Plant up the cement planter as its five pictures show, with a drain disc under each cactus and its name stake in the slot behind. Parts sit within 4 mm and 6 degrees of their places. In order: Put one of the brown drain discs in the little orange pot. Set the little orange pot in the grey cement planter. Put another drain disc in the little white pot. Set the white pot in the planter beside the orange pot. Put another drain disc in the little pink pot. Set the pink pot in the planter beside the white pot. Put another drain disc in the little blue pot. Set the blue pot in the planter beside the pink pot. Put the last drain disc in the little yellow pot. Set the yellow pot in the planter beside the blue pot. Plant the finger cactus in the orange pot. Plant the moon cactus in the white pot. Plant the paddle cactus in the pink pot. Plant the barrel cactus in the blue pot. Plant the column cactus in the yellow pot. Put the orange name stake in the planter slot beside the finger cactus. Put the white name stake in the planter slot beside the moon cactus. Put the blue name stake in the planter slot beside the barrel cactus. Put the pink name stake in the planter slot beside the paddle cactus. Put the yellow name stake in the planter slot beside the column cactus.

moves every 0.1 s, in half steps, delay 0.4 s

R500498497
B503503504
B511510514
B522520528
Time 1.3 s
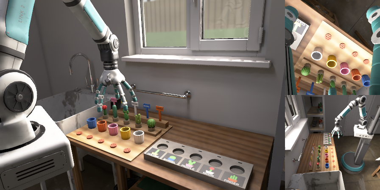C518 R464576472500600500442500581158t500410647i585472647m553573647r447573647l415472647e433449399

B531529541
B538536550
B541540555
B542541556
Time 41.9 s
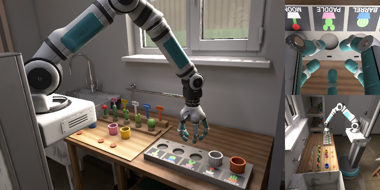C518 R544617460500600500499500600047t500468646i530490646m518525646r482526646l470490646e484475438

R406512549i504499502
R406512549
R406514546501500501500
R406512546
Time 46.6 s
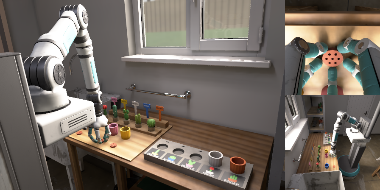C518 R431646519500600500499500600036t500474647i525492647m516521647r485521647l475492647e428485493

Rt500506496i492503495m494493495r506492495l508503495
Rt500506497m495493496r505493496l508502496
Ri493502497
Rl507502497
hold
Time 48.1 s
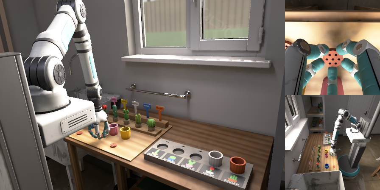C518 R431637519500600500499500600031t500477646i523492646m514519646r486519646l478493646e427479489

R551492563
R533506538
R515520516
R504516504
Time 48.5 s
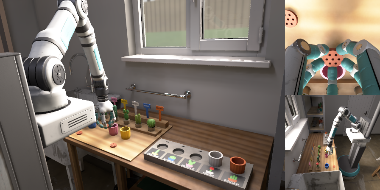C518 R440629532500600500499500600031t500477646i523492646m514519646r486519646l478493646e431475485

R501504499
hold
hold
Rt500504499i494502498m496495498r504495498l505502498
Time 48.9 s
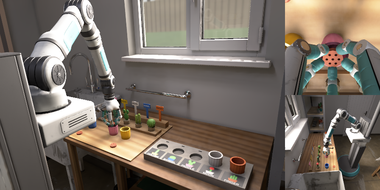C518 R446631539500600500499500600031t500477646i523492646m514519646r486519646l478493646e435480488

Rt500501499i498501499m499498499r501498499l502501499
Rt500499500i501500500m500501500r500501500l499500500
hold
Rt500499500i501500500m500501500r499501500l499500500
Rm501501500
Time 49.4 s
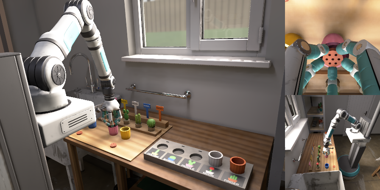C518 R446631539500600500499500600032t500476647i523492647m515519647r486519647l478493646e435481489

Rt500497500i503499500m502502500r498502500l497499500
Rt500494500i506498500m504505500r496505500l494498500
Rt500490500i509497500m505508500r494508500l490497500
Rt500489500i511496500m506509500r493510500l488496500
Rt500488500i512496500m507510500r493510500l488496500
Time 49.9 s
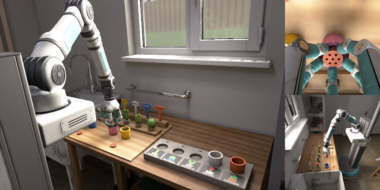C518 R446631539500600500499500600035t500475646i524492647m515521647r485521647l476492647e435481489

Rt500491500i510497500m506508500r494508500l490497500
Rt500494500i506498500
hold
R500500497
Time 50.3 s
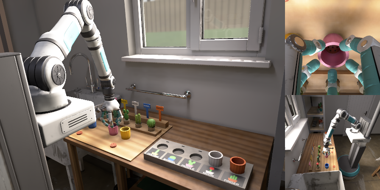C518 R446631539500600500499500600052t500465647i532490647m520528647r480527647l468490646e435481489

R501512499500502500500
R500524500
R500526500
R501520499
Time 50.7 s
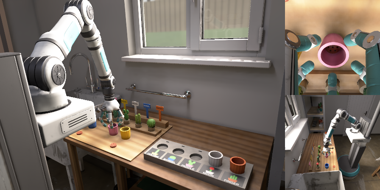C518 R446631539500600500499500600071t500456647i541486647m526535647r474535647l459487646e435481489

R500508497
hold
R500498497
hold
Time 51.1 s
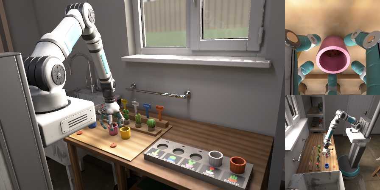C518 R446636540500600500500500600072t500456647i542486647m526536647r474535647l458487646e435484491

Rt500502500i498501500m499498500r501498500l501500500
Rt500505500i495502500m497496500r503496500l505501500
Rm497496500
Rt500505500i495502500m497496500r503496500l504501500
Rt500505500i495502500m497496500r503496500l504502500
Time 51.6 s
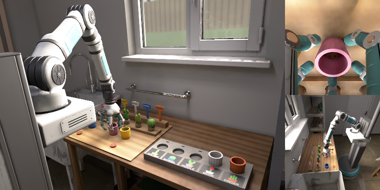C518 R446637540500600500500500600072t500456647i542486647m526536647r474535647l458487646e435485492

Rt500505500i495501500m497496500r503496500l504502500
Rt500505500i495501500m497496500r503496500l504502500
Rt500505500i498500500m497496500r503496500l504501500
Rt500499500i500500499m499499500r501500500l504501500
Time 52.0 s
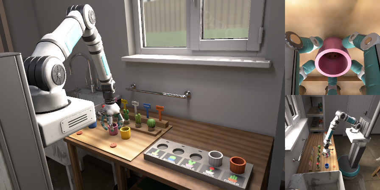C518 R446637540500600500500500600061t500462647i536488647m523531647r477531647l463488646e435485492

Rt500499499l505501500
Rt500504498i495502498m497496498r504496498l503501499
Rt500509498i489504497m493491496r507490496l508503497
Rt500513496i483505494m489486493r510486493l514505494
Rt500513496i483505494m489485493r511485493l515505494
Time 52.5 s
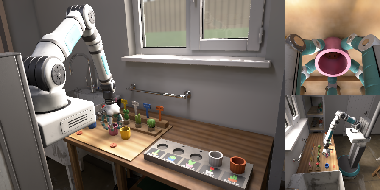C518 R446637540500600500500500600055t500465647i534489647m521528647r479529647l467489647e435485492

R500494497
R500474497
R503448497
R512424490r511487494
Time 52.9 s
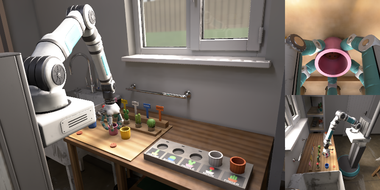C518 R446637540500600500500500600051t500467647i533490646m520527647r480527647l469490646e435485492

R523410478
R545420463
R564444448
R578472439
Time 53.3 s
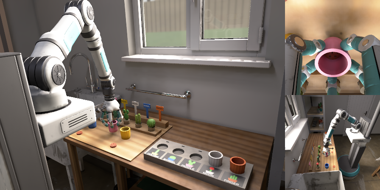C518 R447630539500600500500500600051t500467647i533490646m520527647r480527646l469490646e435481489

R582492434
R584502433
R582506432
R582506432
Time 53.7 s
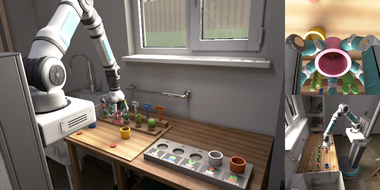C518 R458615531500600501500499600051t500467647i533490646m520527647r480527647l469490646e438469478

R582506432
R585506431
R585506431
R584506433
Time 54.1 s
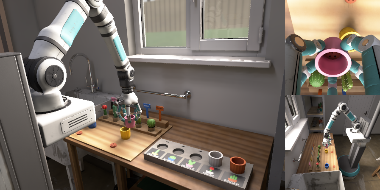C518 R477616516499600500500500600051t500467647i533490646m520527647r480527647l469490646e449467471

R584506433t500512495i483504493m489487493
R584506433
R582506434
R581506433
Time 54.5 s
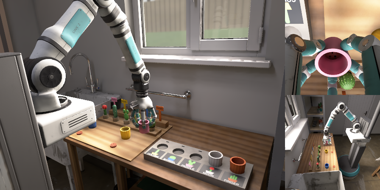C518 R496618502499600500500500600051t500467647i533490646m520527647r480527647l469490646e460467464

R584504433
R584506433
R582506434
R581506433
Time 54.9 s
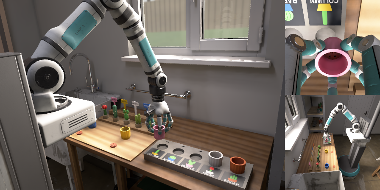C518 R515620488499600500500500600051t500467646i532490646m520527647r480527647l469490646e470470457

R581506433
R578508436
R570512445
R544522464
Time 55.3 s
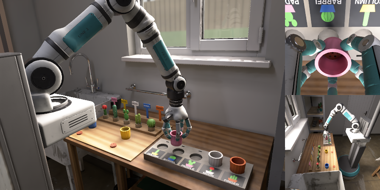C518 R534622473499600500500500600051t500467646i532490646m520527647r480527647l469490646e480475448

R516528485
R500518497
R497504500
hold
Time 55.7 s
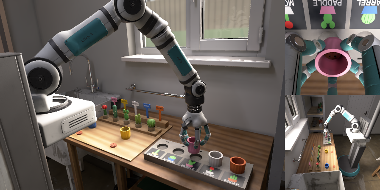C518 R550625461499600500500500600051t500467646i532490646m520527647r480527647l469490646e489482441

hold
hold
R497498500
R496498502
hold
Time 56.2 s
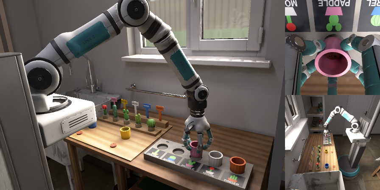C518 R551629460500600500500500600051t500467646i532490646m520527647r480527647l469490646e491486440

R497496500
Rt500513495m489487494r512488494l513505494
hold
R497498500
R497502500
R497506500
R499512499
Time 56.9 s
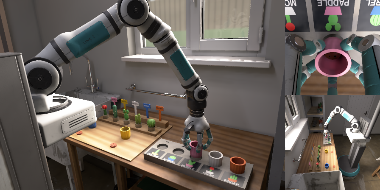C518 R551629460500600500500500600051t500467646i532490646m520527647r480527647l469490646e491486440

R499516499
R499516499
R497512500
R497510500
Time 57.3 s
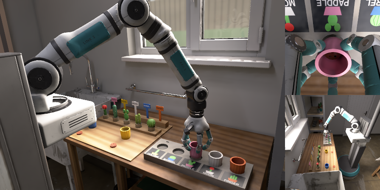C518 R551630460500600500500500600051t500467646i533490646m520528647r480528647l469491646e491486441

R499510499
hold
hold
hold
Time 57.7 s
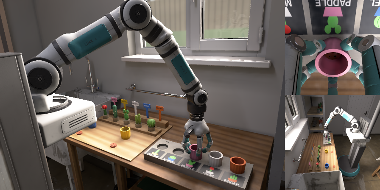C518 R551633460500600500500500600051t500467646i533490646m520528647r480528647l469491646e493489441

Rt500509496i487503495m491490495r508490495l510503496
Rt500503499i495501499m497497499r503497499l503501499
Rt500499500i501500500m500501500r500501500l499500500
R497500500
Rt500499500m501500500r500501500
Rt500499500i501499500m501500500l499500500
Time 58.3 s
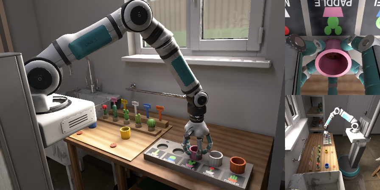C518 R551635460500600500500500600051t500468646i533490646m520528647r480528647l469491646e493490441

Rt500497500i503499500m502502500r499502500l497499500
Rt500494500i506498500m503505500r497504500l494498500
Ri504498500m502504500l495498500
Ri502499500r498502499
Rt500499500
Rm500500499
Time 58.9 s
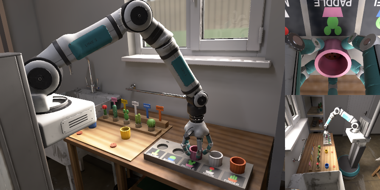C518 R551635460500600500500500600058t500464647i536489647m522530647r479530647l466490646e493490441

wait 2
R499472499t500504500i497501500m498497500r501498500l503501500
R496446499t500505500i495501500m498496500r502497500l505501500
R483424506t500505500m498496500r502497500
R468414517t500505500i495501500m497496500r502497500l505501500
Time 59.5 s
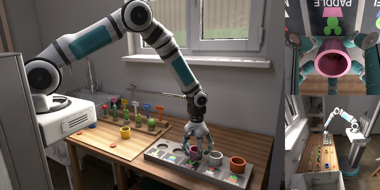C518 R551635460500600500500500600065t500459647i539488647m524533646r476533646l462488646e493490441

R443430532t500504500i495502500m497497500r502497500l504501500
R420460543m497497500r502497500
R409488549i498501500r502497500
R406504552t500503499i496501499m498497499r502497499l504501499
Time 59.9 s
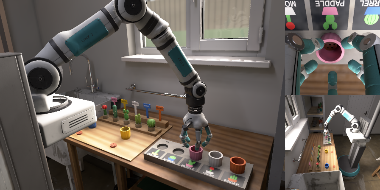C518 R549623461500600500500500600057t500464647i535489647m522529646r478530646l466489646e489482440

R406510552t500501500i499500500m500499500r501498500l501500500
R404510551t500499500i501500500
R406512549t500499501i501500501r500500501
R407510550t500499500i501500500
